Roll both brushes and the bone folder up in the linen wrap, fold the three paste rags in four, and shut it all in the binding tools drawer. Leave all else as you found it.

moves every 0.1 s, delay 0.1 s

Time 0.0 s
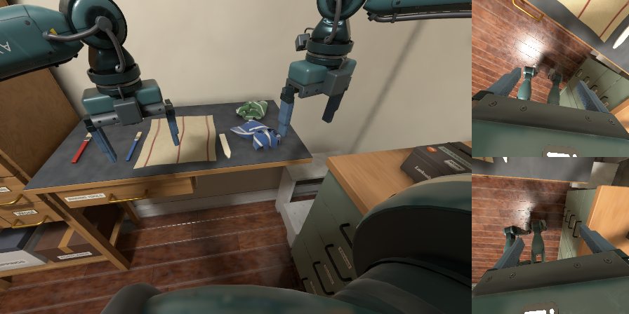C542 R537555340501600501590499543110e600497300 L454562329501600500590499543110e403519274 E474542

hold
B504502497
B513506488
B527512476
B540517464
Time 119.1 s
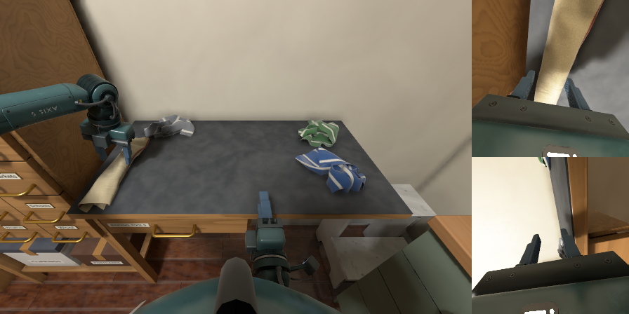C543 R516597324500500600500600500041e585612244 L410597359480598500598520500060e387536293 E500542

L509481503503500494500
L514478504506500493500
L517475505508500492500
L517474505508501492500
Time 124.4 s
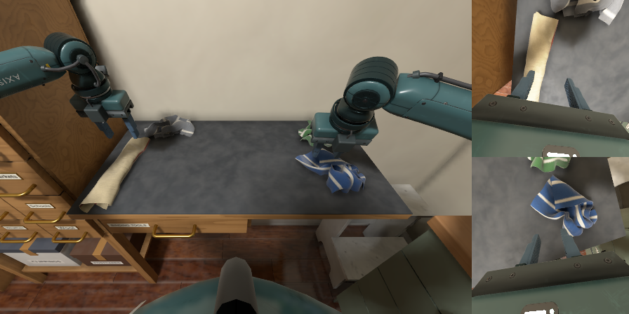C543 R556578343508594532599496486041e615540288 L422577363500598517600500500060e384531289 E500542

R496489486490492503500e501488498 Le500499500
R497489489492494502500e502492498
R498492491495495502500e501493498
R498495494496496502500
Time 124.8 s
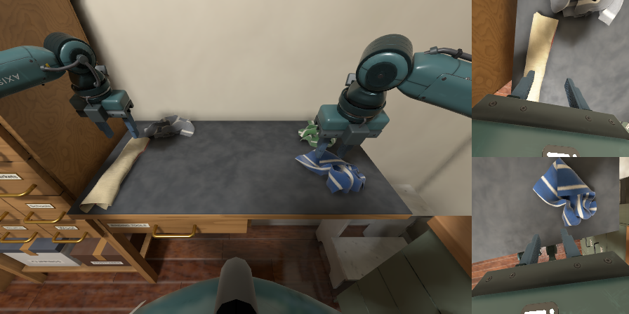C543 R555573338502598520600499497041e615535288 L422577363500598517600500500060e384531289 E500542

R499497497
hold
hold
R504502503498500500500 L511498490
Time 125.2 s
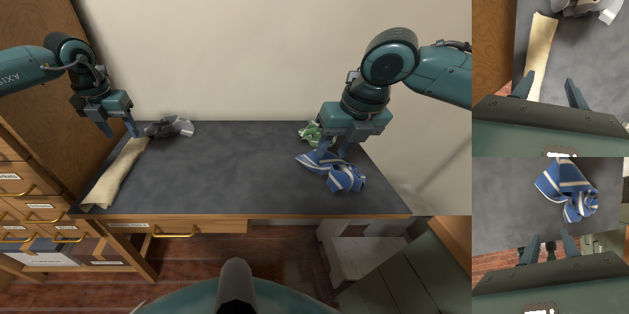C543 R555572336500598517600500500041e616534287 L422577363500598517600500500060e384531289 E500542

R508504506496500500500 L522496479
R510506508495500500500 L527495474
R510506508495500500500 L526495475
R509505509495500499500 L525495475e499495498
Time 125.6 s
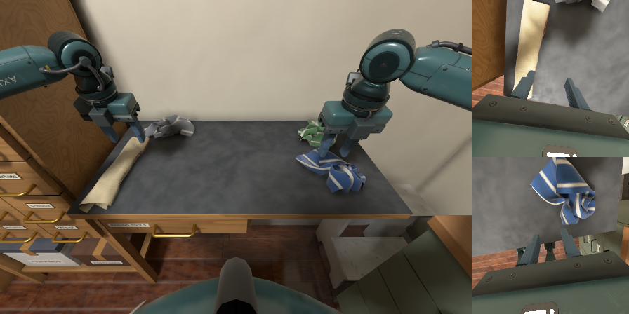C543 R558574339500599512600500500041e615534287 L431576354500598518600500500060e383530288 E500542

R509505509496500499500 L526495475e501494500
R509505508496500500500 L526496475e502494501
R510505508495500500500 L527496475e504493503
R510505508495500500500 L526495475e505493504
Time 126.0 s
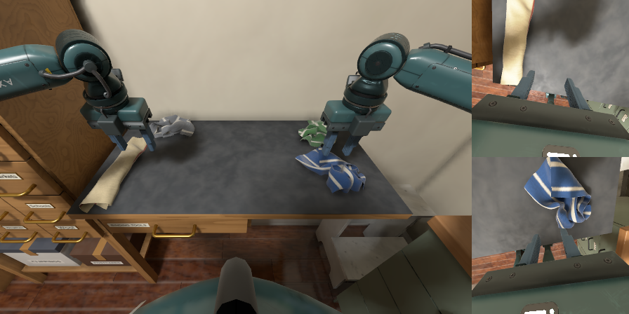C543 R562576342500600505600500500041e614535289 L441574344500598518600500500060e383528287 E500542

R509505507496500500500 L524495477e505496505
R505503504497500500500 L516497485e503497503
Le501499501
R500500501
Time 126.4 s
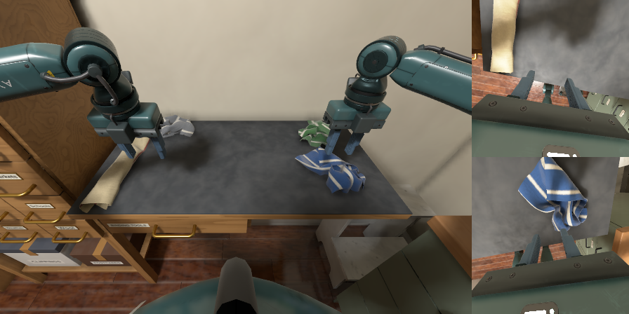C543 R564578345500600500600500500041e613536290 L450572336499598517600501500060e385526289 E500542

hold
hold
hold
B504500500
B516500500
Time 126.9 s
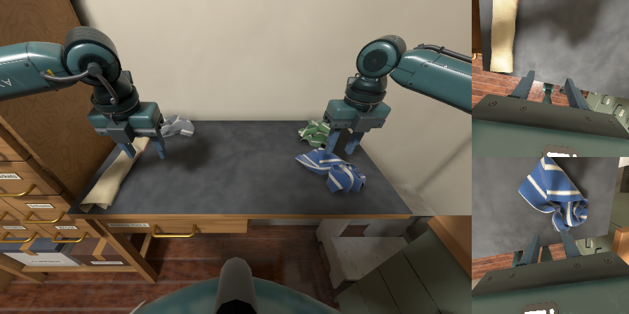C543 R565577345500600500600500500041e613536290 L450572336500599517600500500060e385526289 E500542

L500501501 B532500500
B544500500
B546500500
B537500500
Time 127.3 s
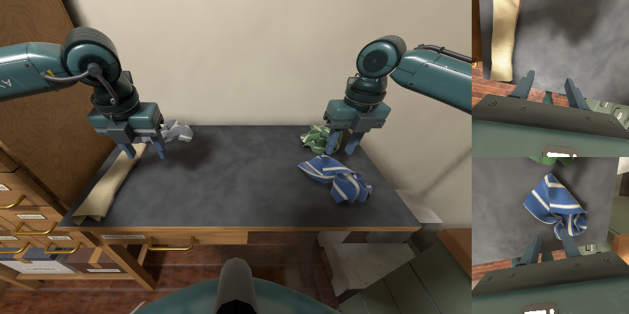C543 R565577345500600500600500500041e613536290 L450572336500598517600500500060e385526289 E500542

B520500500
hold
hold
hold
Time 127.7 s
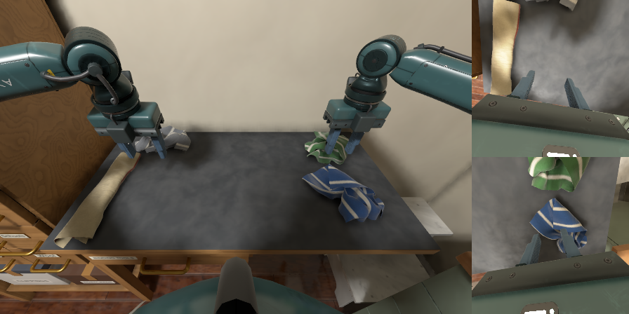C543 R565578345500600499600500500041e613536290 L450572336500599517600500500060e385526289 E500542

hold
hold
hold
R504510498500503500492
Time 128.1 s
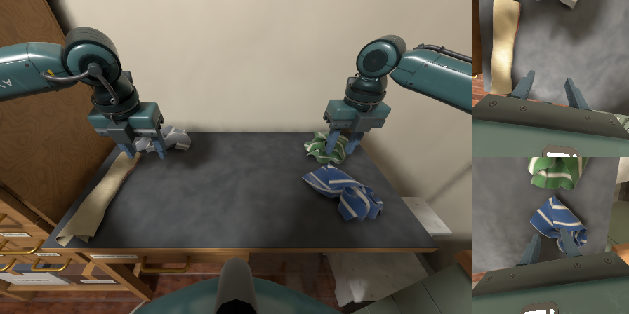C543 R565577345500600500600500500041e613536290 L450572336500599517600500500060e385526289 E500542

R507521497500505500500
R510526497500506500500
R510525497500507500496
R509525497500507500500
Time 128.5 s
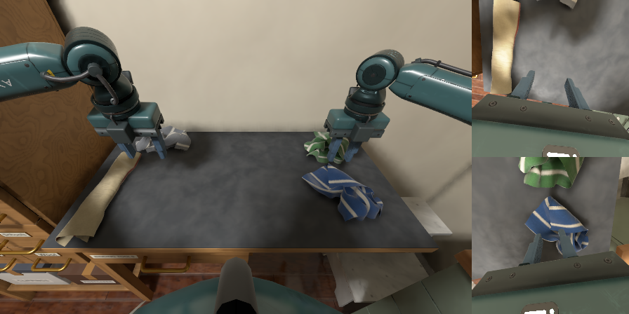C543 R567584344500600500600500494033e615538288 L450572336500599517600500500060e385526289 E500542

R509525497500507500500
R509525496501507500500
R509523497501506500500
R506515498
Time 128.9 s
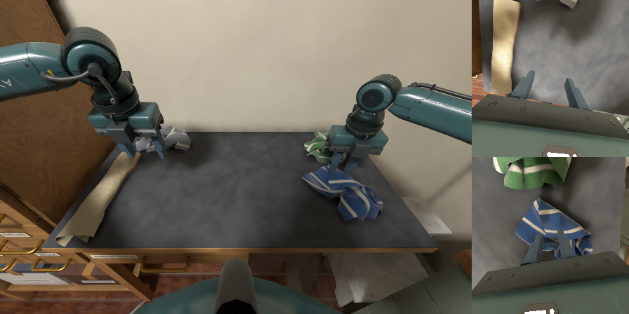C543 R571595343500600500599500484029e618543285 L450572336500599517600500500060e385526289 E500542

R502506500500501500500
hold
hold
R500504498
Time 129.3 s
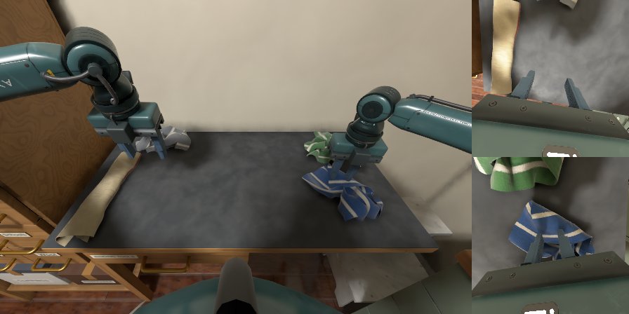C543 R572599342500600500598500481029e618544284 L450572336500599517600500500060e385526289 E500542

R499509497
R499512496
R500512496
R500510497
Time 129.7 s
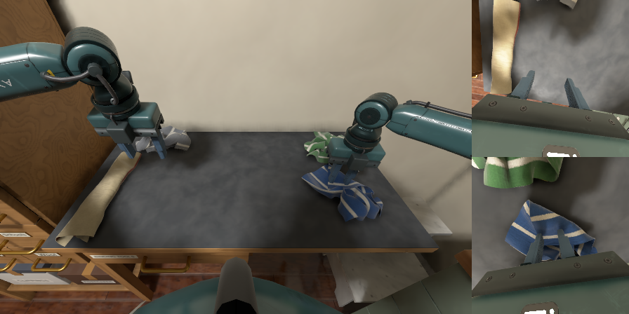C543 R572602341500600500598500481029e619545283 L450572336500599517600500500060e385526289 E500542

R500507499
R500506500
R500506500
R500504500500500500497
